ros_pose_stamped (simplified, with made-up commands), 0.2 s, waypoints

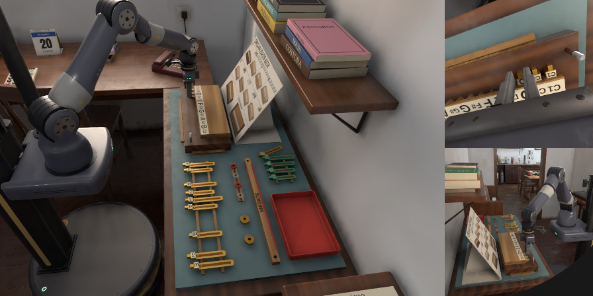R 479 372 83, 0 -1 -100, -1 100 -1, 17. Base. Camera 444 -788 830, 12 72 -68, 99 -13 4
pose: {position: {x: 0.4794, y: 0.3720, z: 0.0830}, orientation: {x: 0.003, y: -1.000, z: 0.005, w: 0.001}}
gripper: {position: 0.0171}
base: {forward: 0.0000, left: 0.0000, turn_left: 0.000}

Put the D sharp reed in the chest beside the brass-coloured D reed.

pose: {position: {x: 0.4703, y: 0.3520, z: 0.1135}, orientation: {x: 0.003, y: -1.000, z: 0.005, w: 0.002}}
base: {forward: 0.0000, left: 0.0002, turn_left: 0.000}
